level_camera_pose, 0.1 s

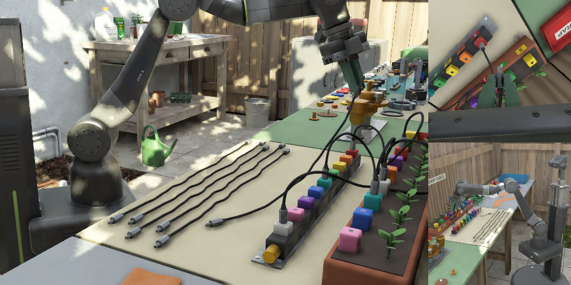R 351 193 1164, 35 92 -16, 86 -25 45, 12. Base. Camera 405, 0 28 96, 100 -1 0
R588548541535592484586475545012 B500500500

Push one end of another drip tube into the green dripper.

R597550533543585470578483561000
